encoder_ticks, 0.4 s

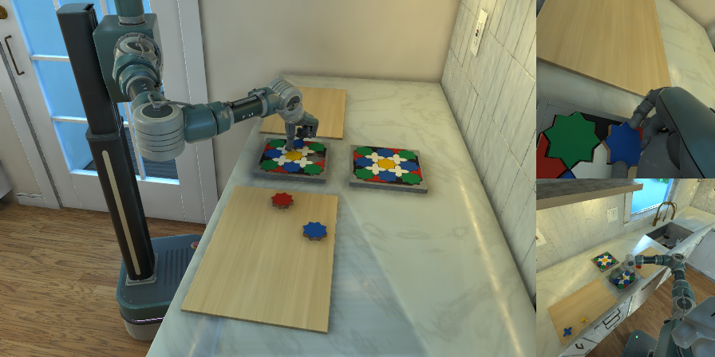R joints 69 79 -73 111 98 -53 -22, 484 -262 20, 1 0 -100, 66 75 0, 26, tips 16 19 107, 16 75 108, 7 45 63, -10 42 56, -22 41 51. Torso joints 665. Base. Camera 246 -1253 610, 13 81 -57, 99 -16 -1
2836,2948,1221,3313,3158,1442,1800,26,16,19,107,16,75,108,7,45,63,-10,42,56,-22,41,51,665,0,0,2048

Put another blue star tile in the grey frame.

2834,2948,1219,3313,3156,1446,1801,29,15,17,107,15,77,108,7,45,63,-10,41,56,-21,42,52,665,0,0,2048
